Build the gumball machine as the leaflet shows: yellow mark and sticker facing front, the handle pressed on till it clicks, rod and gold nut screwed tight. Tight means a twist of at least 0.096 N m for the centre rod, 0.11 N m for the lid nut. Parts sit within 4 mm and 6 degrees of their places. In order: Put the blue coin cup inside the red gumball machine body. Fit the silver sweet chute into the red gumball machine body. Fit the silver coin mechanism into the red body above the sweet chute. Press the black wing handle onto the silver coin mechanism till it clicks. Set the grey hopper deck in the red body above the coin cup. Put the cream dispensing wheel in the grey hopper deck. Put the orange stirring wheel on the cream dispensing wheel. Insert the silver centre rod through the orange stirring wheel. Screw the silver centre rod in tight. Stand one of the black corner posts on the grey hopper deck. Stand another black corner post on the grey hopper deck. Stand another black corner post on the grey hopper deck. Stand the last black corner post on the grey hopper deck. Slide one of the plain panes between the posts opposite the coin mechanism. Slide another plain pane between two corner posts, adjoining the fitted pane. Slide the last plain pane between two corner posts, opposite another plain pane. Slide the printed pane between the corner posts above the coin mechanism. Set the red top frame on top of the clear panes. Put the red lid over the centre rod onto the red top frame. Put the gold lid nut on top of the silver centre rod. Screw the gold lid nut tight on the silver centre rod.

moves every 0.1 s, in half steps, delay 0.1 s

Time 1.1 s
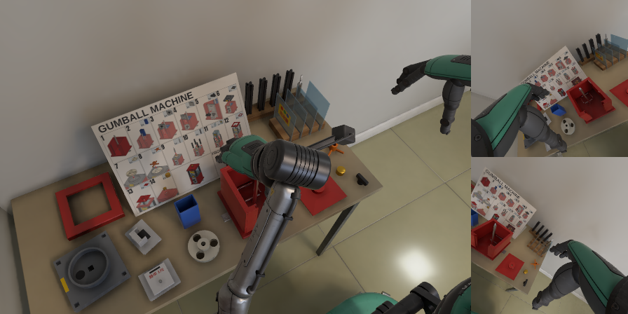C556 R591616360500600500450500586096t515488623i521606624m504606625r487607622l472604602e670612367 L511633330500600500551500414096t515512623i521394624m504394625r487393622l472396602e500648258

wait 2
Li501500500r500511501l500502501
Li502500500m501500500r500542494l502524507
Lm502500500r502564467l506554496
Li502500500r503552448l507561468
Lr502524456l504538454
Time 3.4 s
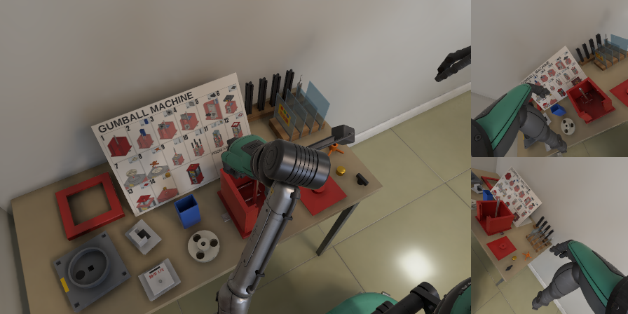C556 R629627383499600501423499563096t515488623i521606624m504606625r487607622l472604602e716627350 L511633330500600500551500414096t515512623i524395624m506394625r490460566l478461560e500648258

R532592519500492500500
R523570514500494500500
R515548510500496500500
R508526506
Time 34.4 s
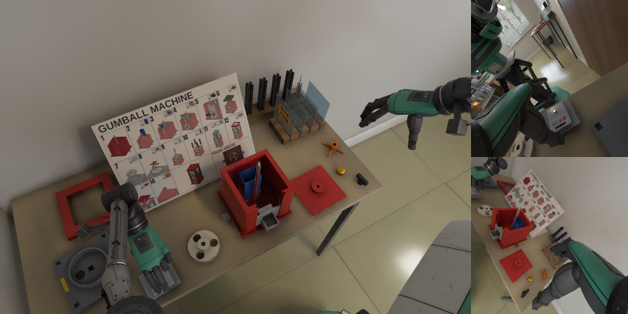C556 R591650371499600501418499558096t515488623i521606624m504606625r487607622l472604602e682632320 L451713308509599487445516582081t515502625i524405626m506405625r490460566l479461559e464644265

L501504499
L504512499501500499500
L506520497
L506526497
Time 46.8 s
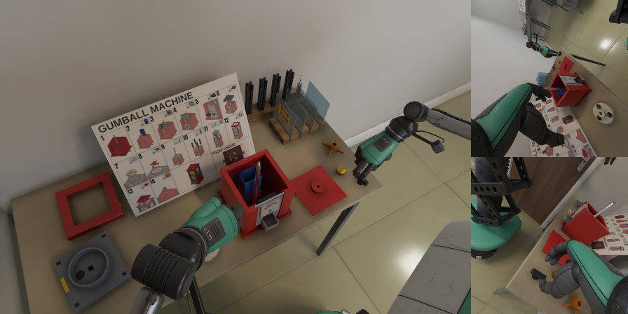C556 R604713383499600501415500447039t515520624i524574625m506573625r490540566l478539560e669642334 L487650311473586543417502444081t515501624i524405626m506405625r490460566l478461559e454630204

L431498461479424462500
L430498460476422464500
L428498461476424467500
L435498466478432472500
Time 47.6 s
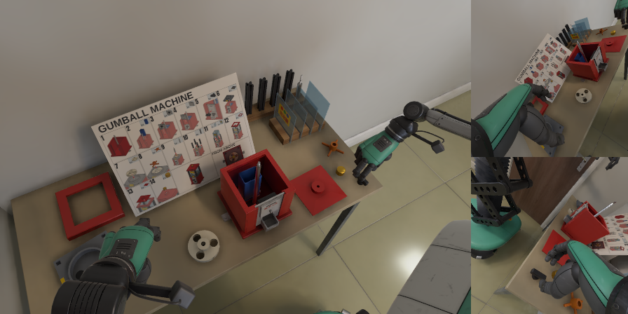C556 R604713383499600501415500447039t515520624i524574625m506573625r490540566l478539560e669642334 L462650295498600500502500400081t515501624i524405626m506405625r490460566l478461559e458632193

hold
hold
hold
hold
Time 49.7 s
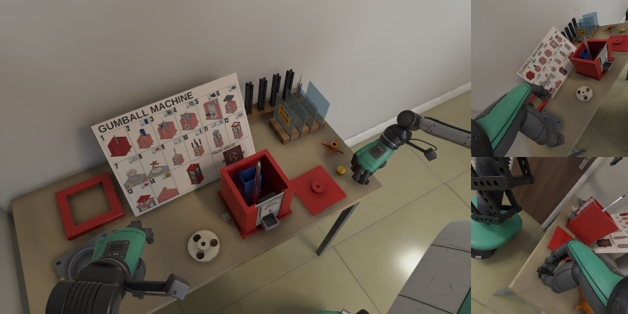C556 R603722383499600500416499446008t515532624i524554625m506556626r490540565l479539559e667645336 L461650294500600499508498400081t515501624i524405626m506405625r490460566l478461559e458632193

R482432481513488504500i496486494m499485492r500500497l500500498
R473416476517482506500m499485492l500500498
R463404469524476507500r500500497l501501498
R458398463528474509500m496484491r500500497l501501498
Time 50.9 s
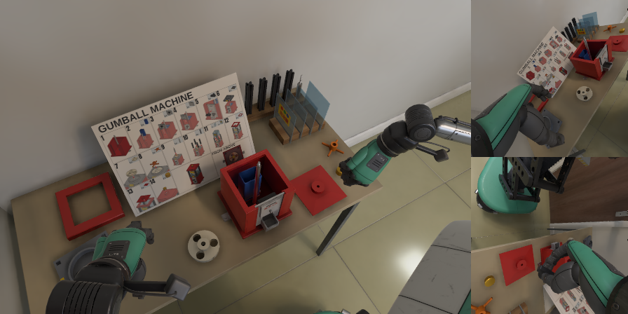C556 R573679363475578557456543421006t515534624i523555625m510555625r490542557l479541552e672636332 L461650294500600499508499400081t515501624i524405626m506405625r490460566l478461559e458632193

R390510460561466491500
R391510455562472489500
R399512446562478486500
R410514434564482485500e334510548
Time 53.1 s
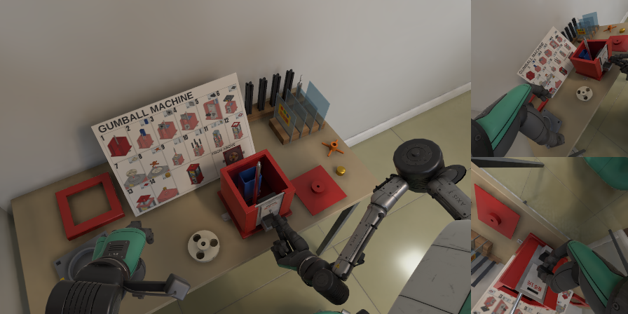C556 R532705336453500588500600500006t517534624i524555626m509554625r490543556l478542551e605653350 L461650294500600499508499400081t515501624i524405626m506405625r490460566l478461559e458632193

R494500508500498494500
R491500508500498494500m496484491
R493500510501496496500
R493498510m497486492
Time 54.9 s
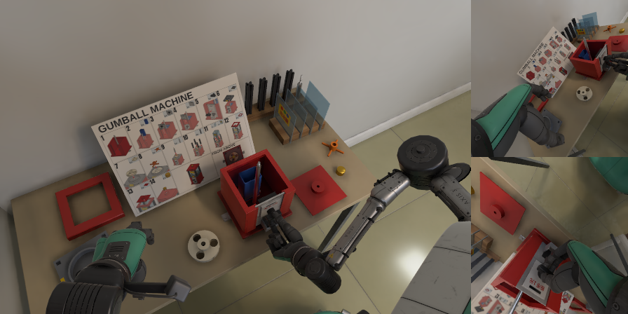C556 R529705341450502587505600501006t518533624i524555626m505554624r490543556l478542551e605651350 L461650294500600499508499400082t515502624i524405625m506405625r490460566l478461559e458632193

Lt498527489i498474488m499475490r496465546l498485537
Lt501527485i498476487m498474488r496424539l493445543
Rt497528488m499489494 Lt501518487i499484490r495422518l488419518
Lt500508492i499490492m499488492r501443493l490430489
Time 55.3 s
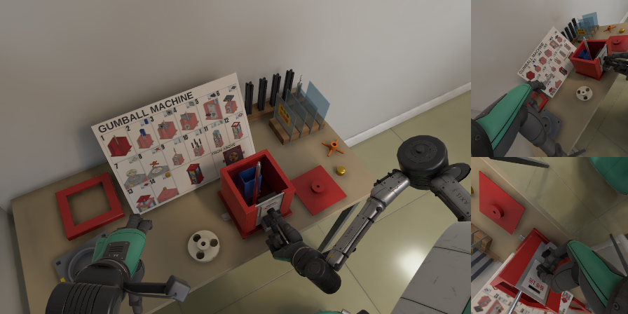C556 R529705341450502587505600500006t519533624i524555626m506554625r490543556l478542551e605651350 L461650294500600499508499400096t515531612i521377612m504378614r486410616l475431605e458632193

Lt500503496i500495496r502477491l497463478
Lr502490494
Rt497518494i498492497m499494497 Ll502495495
R497500511t499503499i500499499m500499499 Ll501499499
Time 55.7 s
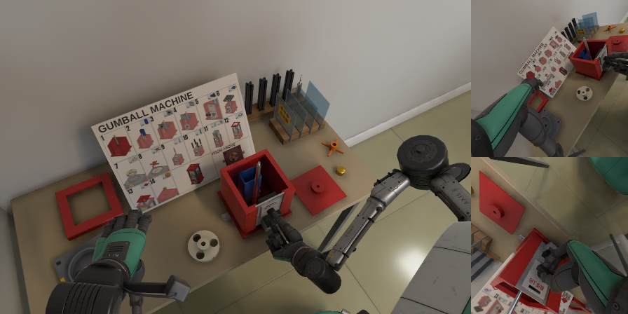C556 R529705341450502587505600501006t519533624i524555626m506554624r490543556l478542551e605651350 L461650294500600499508499400096t515536607i521370607m504370609r487371605l469376585e458632193

Rt500499500i500501500m500501500 Ll500499499
R496500510t501499500i500502500m501502500
R497500506t501498500i500502500m500502500 L499500501
R503498500t500498500i500503500m500503500e499494501
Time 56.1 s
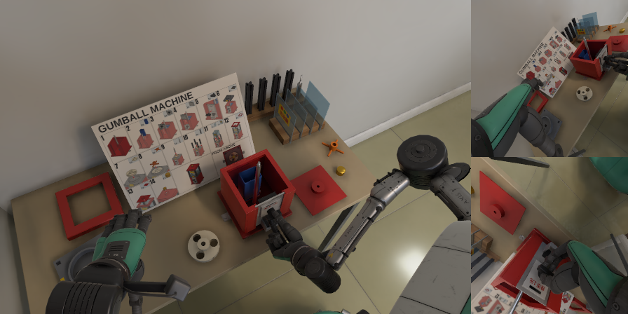C556 R529705342450502587505600501010t518532624i525557626m506555624r490543556l478542551e605651350 L461650294500600499508499400096t515536606i521370607m504370608r487370605l469375583e458632193

R507498490499502501500t499492501i500509500m500509501r500498502l500499502e497496500
R509492475490504504500t498492500i499508500m500509501r500499504l500499503
R507484459480506511500t498496500r500498507l501498506
R502470451467508521500t498502500l500499504
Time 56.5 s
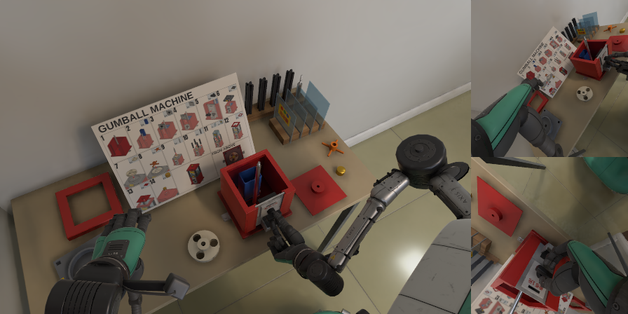C556 R530704338452505588503600496025t517524624i524565626m506564625r490542559l478541553e605650350 L461650294500600499508499400096t515536606i521370607m504370608r487370605l469375583e458631193

R490454453455510528500r500500504l500500503
R476436467446512534500t499503500r500500502l500500502
R469422486442514535500r500500502
R474418508443516534500
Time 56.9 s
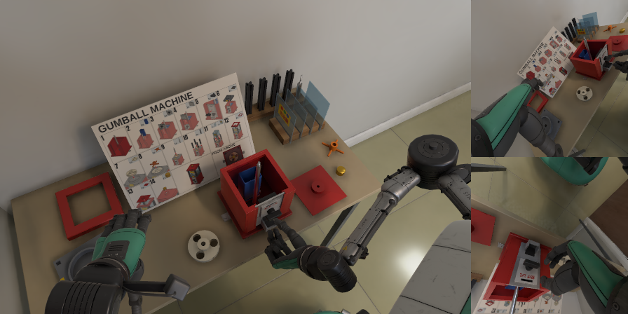C556 R527694330456525586481591464023t516527624i524566626m506565625r490541564l478540558e610651351 L461650294500600499508499400096t515536606i521370607m504370608r487370605l469375583e458632193

R491424534447516532500r500500502l500500501
R515440558455518528500r500499501
R538458575460520525500r500499501
R559474585464522521500l501499501
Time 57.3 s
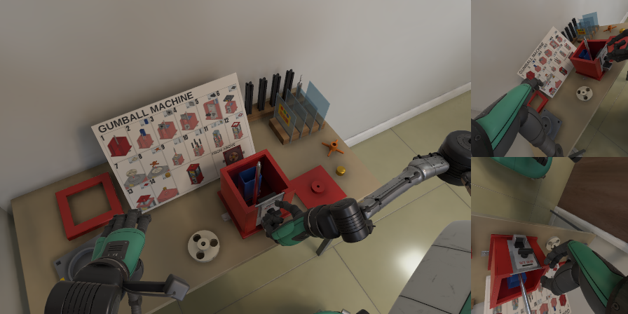C556 R528681338459546579457567439023t515528624i524566626m506565625r490540566l478540559e626649352 L461650294500600499508499400096t515536606i521370607m504370608r487370605l469375583e458632193

R576486588466522520500
R587490580466524520500
R596494569465524518500
R606496556465524518500
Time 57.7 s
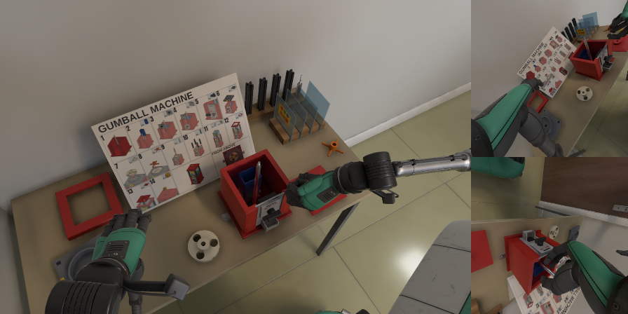C556 R544678355463559572439542433023t515528624i524566626m506565625r490540566l479539560e654646344 L461650294500600499508499400096t515536606i521370607m504370608r487370605l469375583e458632193

R611498547465526518500
R614498539462532518500
R614496531457540517500
R612494522455548517500e563450401
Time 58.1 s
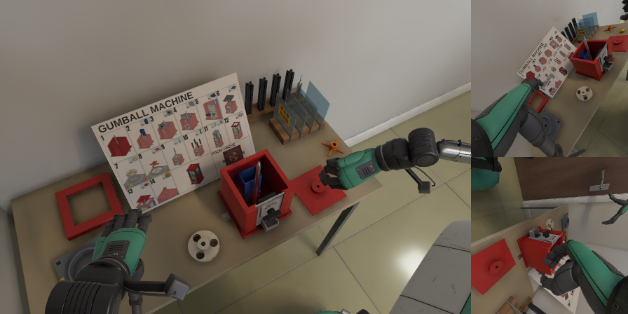C556 R568678364468573561421515440023t515528624i524566626m506565625r490540566l479539560e677636326 L461650294500600499508499400096t515536606i521370607m504370608r487370605l469375583e458632193

R606492513450554515500e552464404
R592484508448558515500e536472417
R572470505449562511500e523472435
R545454503452562505500
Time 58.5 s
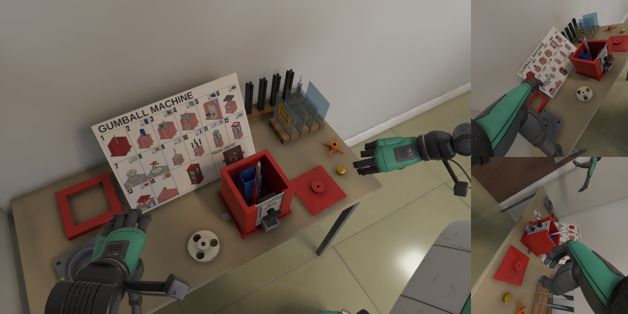C556 R589676366479588542404489475023t515528624i524566626m506565625r490540566l479539560e688628306 L461649294500600499508499400096t515536606i521370607m504370608r487370605l469375583e458631193

R518434507456564501500
R496418516459566498500
R487414524462566495500
R487422530466560494500
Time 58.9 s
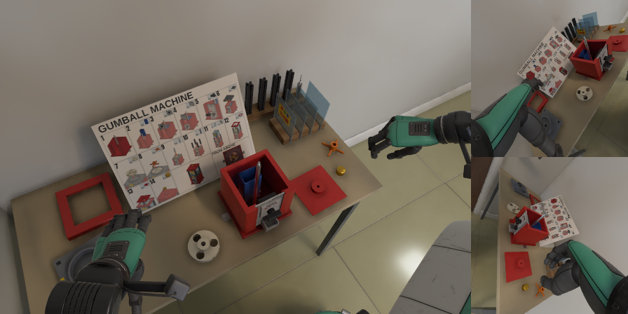C556 R593662367492598519404487525023t515528624i524566626m506565625r490540566l479539560e689624304 L461650294500600499508499400096t515536606i521370607m504370608r487370605l469375583e458632193

R490438530470550496500
R494458523480536497500
R497476514489522497500
R500490506496510499500
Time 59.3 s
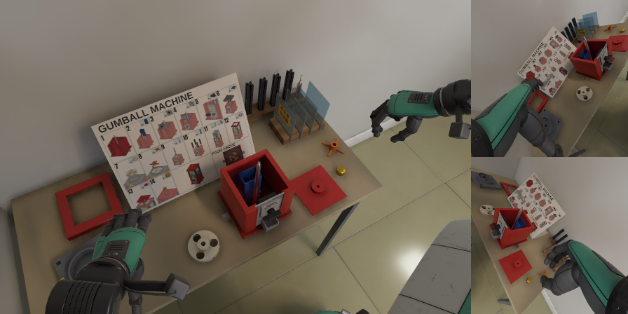C556 R592650372498600503417497556023t515528624i524566626m506565625r490540566l479539560e683629317 L461650294500600498508498400096t515536606i521370607m504370608r487370605l469375583e458632193

hold
R500500500500500500500
hold
B501500500
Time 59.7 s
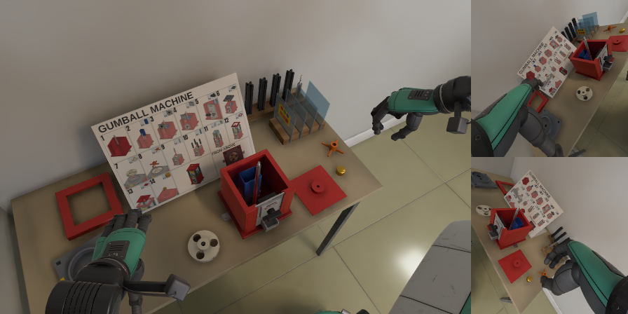C556 R592650372499600501418498558023t515528624i524566626m506565625r490540566l479539560e682630319 L461650294500600499508499400096t515536606i521370607m504370608r487370605l469375583e458632193

B506500500
B515500500
B523499500
R496504507 B530498500
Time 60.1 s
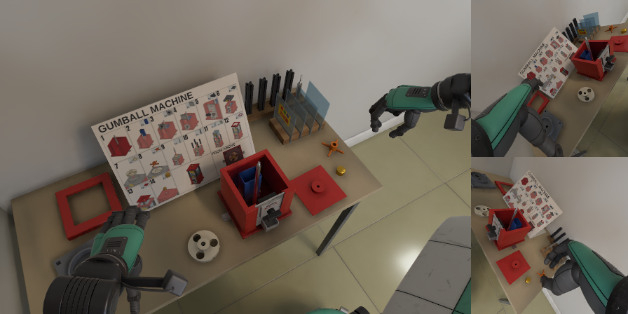C556 R590649375498600502418498558023t515528624i524566626m506565625r490540566l479539560e681630322 L459649297500600499508499400096t515536606i521370607m504370608r487370605l469375583e457632195

B535498500
B538498500
B539498500
B538498500
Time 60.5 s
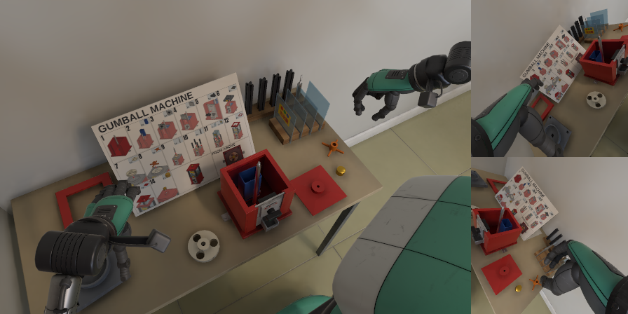C556 R583650389499600501418498558023t515528624i524566626m506565625r490540566l479539560e674630334 L452650311500600499508498400096t515536606i521370607m504370608r487370605l469375583e451632208

B535498500
B529498500
B523499500
L503498494500500500500 B515499500
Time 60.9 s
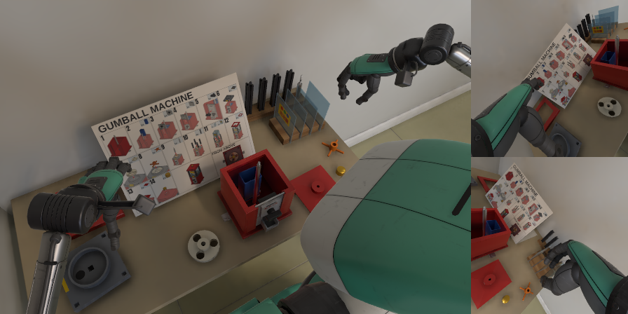C556 R576650401499600501418498558023t515528624i524566626m506565625r490540566l479539560e668630347 L446650323500600498508498400096t515536606i521370607m504370608r487370605l469375583e444632221

hold
L501498496
hold
hold
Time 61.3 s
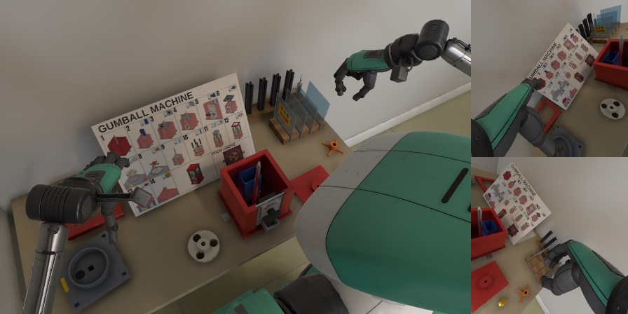C556 R576650403499600501418498558023t515528624i524566626m506565625r490540566l479539560e666630351 L445650325500600498508498400096t515536606i521370607m504370608r487370604l469375583e442632224

hold
hold
hold
hold
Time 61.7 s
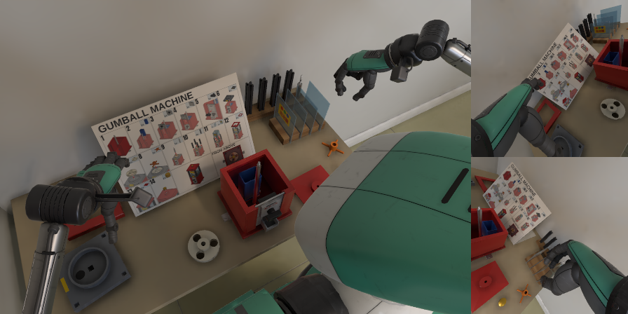C556 R576650403499600501418498558023t515528624i524566626m506565625r490540566l479539560e666630351 L445650325501600498508498400096t515536606i521370607m504370608r487370604l469375583e442632224

L493512496500508500500t500497503i500504504m500503503r500503503l501503504
L484528493500516500500t500491507i500510508m500509507r500508508l502508509
L469550488500528500500t500488509i500513510m500512509r500511509l503510511
L456564484501540499500t500490508i500514510m500512509r500512509l502511510
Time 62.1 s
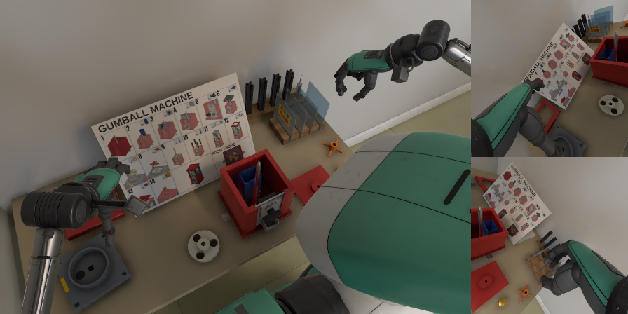C556 R576650403499600501418498558023t515528624i524566626m506565625r490540566l479539560e666630350 L443654324500600498500498400096t515531611i521376613m504375613r487375610l471380589e443632223

L445582478500552497500t500493505i500506504m500510507r500506504l501505505
L438592477501560499500t500496503i500506504m500504504r500505503l500505504
L434598475501564499500t500496502m500503502r500504503
L434600475501566499500t500496502
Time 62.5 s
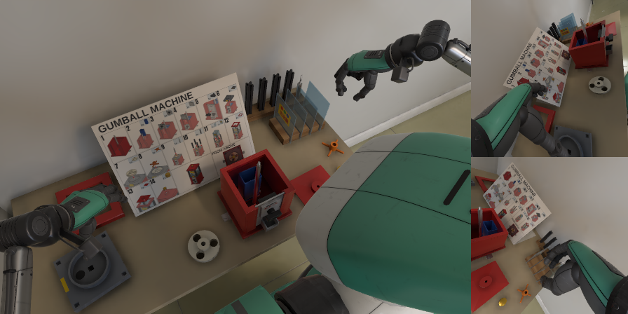C556 R576650403499600501418498558023t515528624i524566626m506565625r490540566l479539560e666630350 L431671320501600499463499407096t515522618i521386620m504386621r487384616l472388597e444634221

L435600477501566501500t500498500i500505502m500504501
L435598477501564501500t500505497i500500499m500501500
L438594477501562501500t500501500i500500499
L444592477501558501500t500493503i500503501m500502501
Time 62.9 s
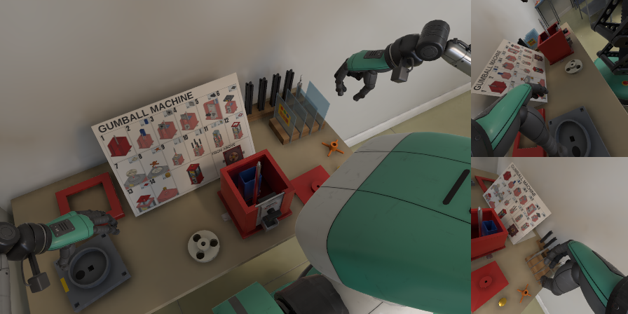C556 R576650403499600501418498558023t515528624i524566626m506565625r490540566l479539560e666630350 L417692315501600500425501434096t515521618i521390621m504388622r487387618l472390598e440635231

L453580481501548501500t500483505i500508503m500505501e483514571
L465564487500536500500t500478505i499511504m500507502
L477540494500522503500t500505498i500495498m500497499
L490526496499512501500t500512497m500495499
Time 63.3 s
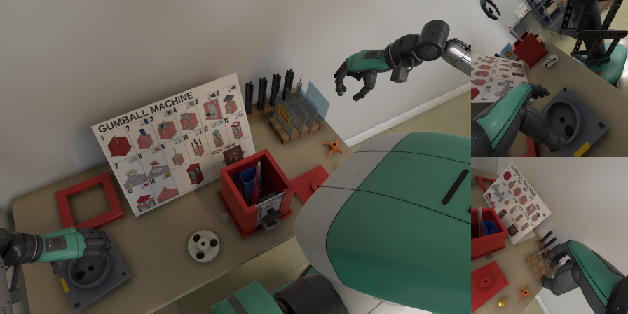C556 R576650403499600501418498558023t515528624i524566626m506565625r490540566l479539560e666630350 L408707312502600501408502460093t515504623i521398624m504393623r487387618l472390598e436639245

L497510497
Li500497499
hold
hold
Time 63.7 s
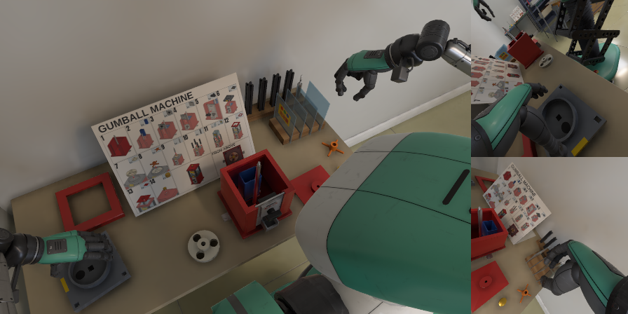C556 R576650403499600501418498558023t515528624i524566626m506565625r490540566l479539560e666630350 L408709311501600500407501463096t515518620i521388621m504388622r487387618l472390598e436640248

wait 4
L500504503
L501512504
L501520504
L500526503503498500500
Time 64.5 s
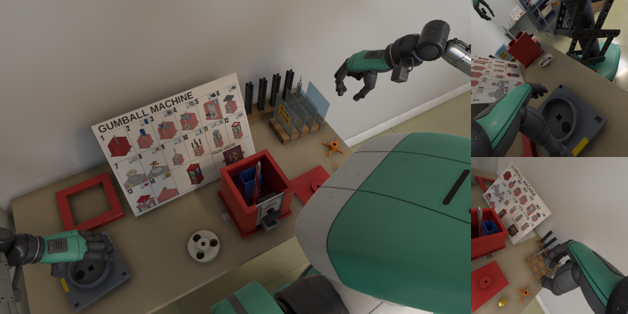C556 R576650403499600501418498558023t515528624i524566626m506565625r490540566l479539560e666630350 L408711312501600500407501463096t515518620i521388621m504388622r487387618l472390598e436640249

L500530503
L500528503
L501520501
L501512501
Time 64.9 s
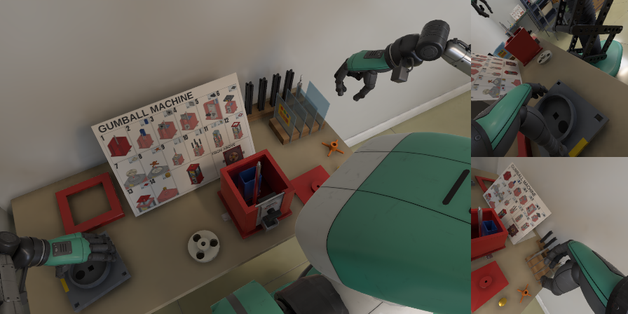C556 R576650403499600501418498558023t515528624i524566626m506565625r490540566l479539560e666630350 L408716313501600501407502462096t515518620i521388621m504388622r487387618l472390598e436642250

hold
L500502500
hold
hold
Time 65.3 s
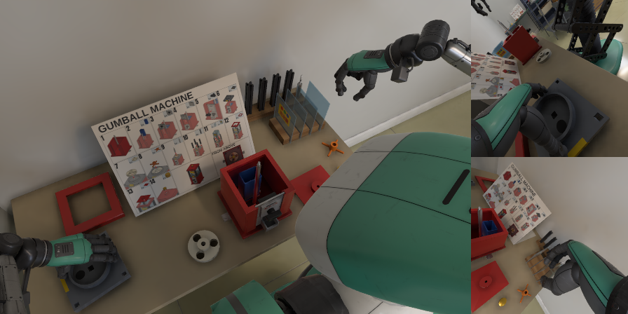C556 R576650403499600501418498558023t515528624i524566626m506565625r490540566l479539560e666630350 L408718313501600502407501462096t515518620i521388621m504388622r487387618l472390598e436643251

Lt500497502i500503502m500503502r500504502l500503502
Lt500495503i500505503m500505503r500506503l500505503
Lt500494503i500506503m500505503r500506503l500505503
Lt500493503i500506503m500506502r500505501l500504503
Lt500494502i500505502m500506501r500505500
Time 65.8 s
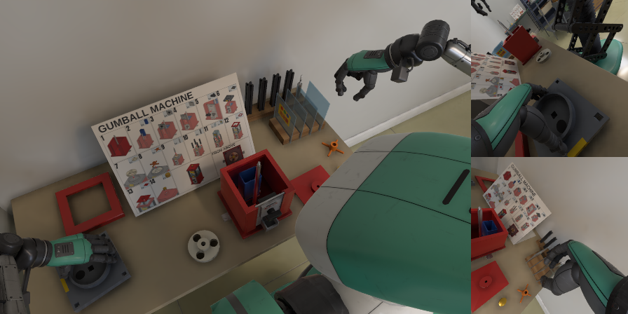C556 R576650403499600501418498558023t515528624i524566626m506565625r490540566l479539560e666630350 L408718313501600502407501462096t515515622i521392623m504392625r487392621l472394601e436643251

Lt500499500i500501500m500506500r500505500
Li500499500m500505500r500506500l500503502
Lm500505500r500506500l500503502
Lm500505500r500506500l500503502
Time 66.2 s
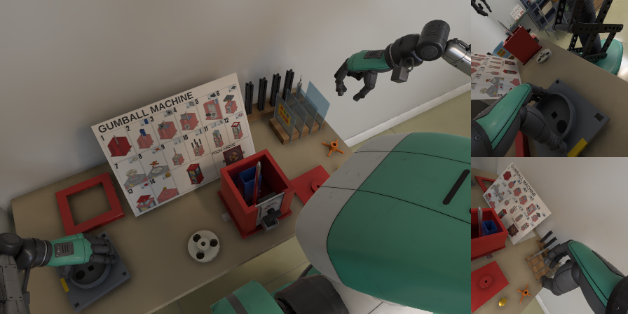C556 R576650403499600501418498558023t515528624i524566626m506565625r490540566l479539560e666630350 L408718313501600502407502462096t515514622i521394624m504398625r487399621l472397603e436643251

Lt500492503i500507502m500505500r500505500l501505502
Lt500480505i500513503m500507500l501506503
Lt501467505i500518503m500510500l500504502
L499500499t501462505i500518503m500510500
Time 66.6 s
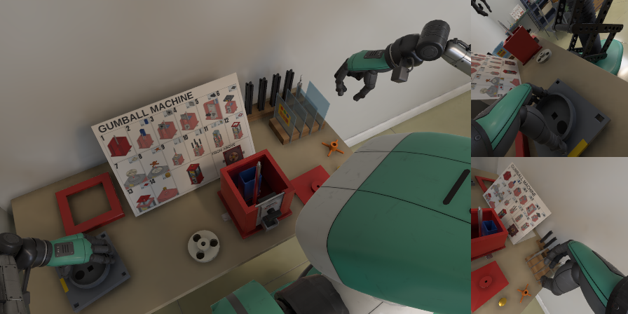C556 R576650403499600501418498558023t515528624i524566626m506565625r490540566l479539560e666630350 L408718313501600502407502462096t515514622i521397625m504401625r487405621l473405607e436643251

L499496499
L500488500m500510500
L503470500
L508452503500498500500
